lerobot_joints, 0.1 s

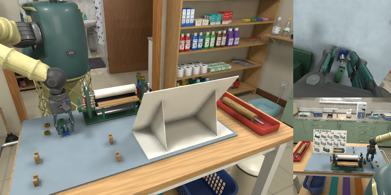R joints 119 45 43 113 -80 -60 72, 675 -246 905, -1 0 -100, -27 -96 1, 40. Torso joints 665. Base. Camera 1475 -446 1439, -68 57 -46, 64 77 0
{"j1.pos": 118.9, "j2.pos": 45.4, "j3.pos": 43.0, "j4.pos": 113.4, "j5.pos": -79.8, "j6.pos": -60.0, "j7.pos": 72.3, "grip.pos": 36, "t1.pos": 664.8, "forward.pos": 0.0, "left.pos": 0.0, "turn_left.pos": 0.0}

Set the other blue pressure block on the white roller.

{"j1.pos": 118.5, "j2.pos": 45.2, "j3.pos": 42.7, "j4.pos": 113.3, "j5.pos": -80.2, "j6.pos": -59.2, "j7.pos": 72.5, "grip.pos": 36, "t1.pos": 664.4, "forward.pos": 0.0, "left.pos": 0.0, "turn_left.pos": 0.0}
